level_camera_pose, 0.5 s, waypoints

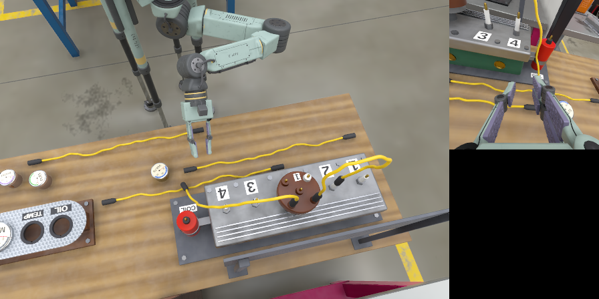R -78 875 365, 9 60 -80, -95 -20 -25, 32. Base. Camera 1022, -1 92 38, 100 1 0
R480719341509560420405480475032 B500500500

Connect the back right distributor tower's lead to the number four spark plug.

R465738331497573432408472474032
